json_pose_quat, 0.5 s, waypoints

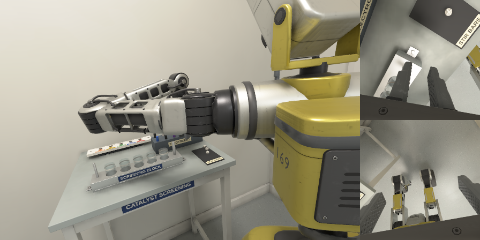R 383 -126 279, 0 0 -100, 0 -100 0, 110. L 275 306 113, 0 1 -100, -65 -76 -1, 25. Base. Camera -318 195 346, 94 19 -27, 17 -98 -11
{"right": {"position": [0.383, -0.126, 0.279], "rotation": [0.000, 1.000, 0.000, 0.000], "gripper": 0.110}, "left": {"position": [0.275, 0.306, 0.113], "rotation": [0.003, -0.938, 0.346, 0.000], "gripper": 0.025}, "base": [0.000, 0.000, 0.000]}

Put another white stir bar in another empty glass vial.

{"left": {"position": [0.320, 0.222, 0.062], "rotation": [0.000, -0.966, 0.257, 0.000]}}
